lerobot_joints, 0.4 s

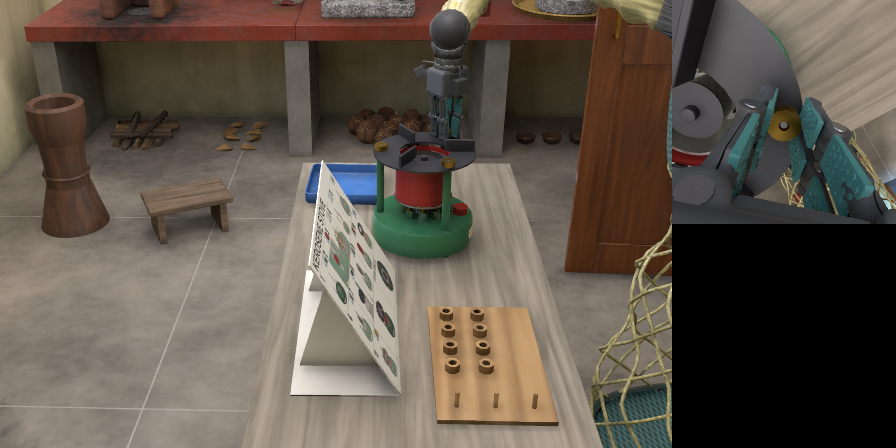R joints 102 67 72 125 90 82 -58, 590 -308 238, 0 0 -100, -91 -42 0, 24. Torso joints 729. Camera 1159 1412 943, -16 -87 -47, -98 19 -2
{"j1.pos": 102.2, "j2.pos": 67.0, "j3.pos": 72.4, "j4.pos": 125.0, "j5.pos": 90.2, "j6.pos": 82.1, "j7.pos": -57.8, "grip.pos": 21, "t1.pos": 729.2}

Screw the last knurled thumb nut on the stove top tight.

{"j1.pos": 103.4, "j2.pos": 66.6, "j3.pos": 71.1, "j4.pos": 124.9, "j5.pos": 90.7, "j6.pos": 81.8, "j7.pos": -9.9, "grip.pos": 0, "t1.pos": 726.8}
